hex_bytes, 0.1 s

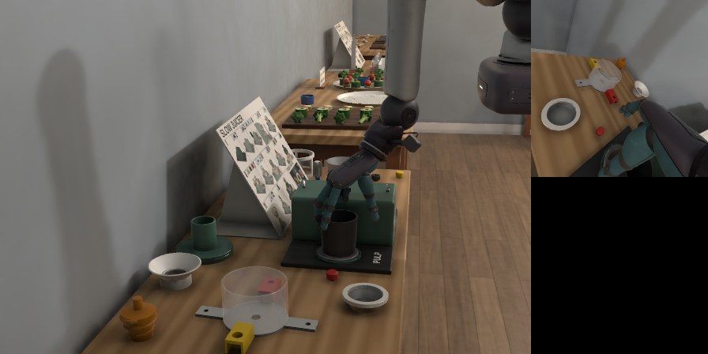R 154 474 1190, 0 100 0, -95 -1 -30, 96, tips 15 -11 123, 24 105 124, 6 105 125, -10 40 66, -22 39 59. Base. Camera 603, -1 30 95, 100 3 0

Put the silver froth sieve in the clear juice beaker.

8EB83F8958027FE765000800800800800800800800800800800800800800800800800800800
